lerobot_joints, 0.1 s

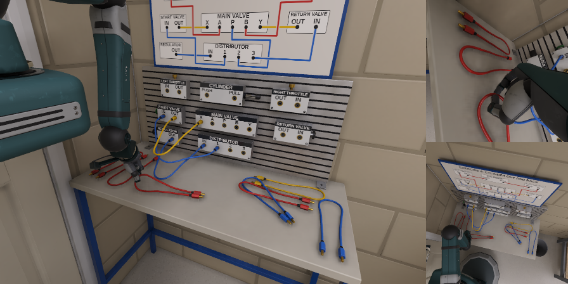R joints -22 75 120 -54 -24, 433 148 22, 17 -20 -97, 76 65 0, 0, tips 18 36 106, 19 52 108, 7 45 63. Torso joints 787. Camera -61 -391 466, 82 42 -39, 47 -88 2
{"j1.pos": -21.6, "j2.pos": 75.5, "j3.pos": 119.6, "j4.pos": -54.3, "j5.pos": -24.2, "grip.pos": 0, "thumb_x.pos": 18.2, "thumb_y.pos": 36.0, "thumb_z.pos": 106.3, "index_x.pos": 19.0, "index_y.pos": 52.0, "index_z.pos": 107.9, "middle_x.pos": 6.7, "middle_y.pos": 44.7, "middle_z.pos": 63.1, "t1.pos": 787.4}

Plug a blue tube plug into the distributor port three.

{"j1.pos": -23.5, "j2.pos": 78.7, "j3.pos": 115.5, "j4.pos": -54.0, "j5.pos": -23.8, "grip.pos": 0, "thumb_x.pos": 18.7, "thumb_y.pos": 46.6, "thumb_z.pos": 100.3, "index_x.pos": 21.6, "index_y.pos": 42.0, "index_z.pos": 101.9, "middle_x.pos": 6.7, "middle_y.pos": 44.8, "middle_z.pos": 63.0, "t1.pos": 787.5}
